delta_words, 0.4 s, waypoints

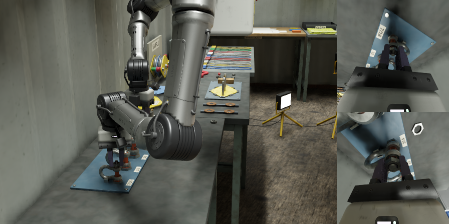R -110 481 1442, 0 100 0, 92 0 -39, 32. L -165 519 1155, 0 100 0, -99 0 -12, 18. Base. Camera 597, -1 31 95, 100 2 0

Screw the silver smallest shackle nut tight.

R down 2 cw 25 close 32 L right 0 cw 24 close 18 B500500500
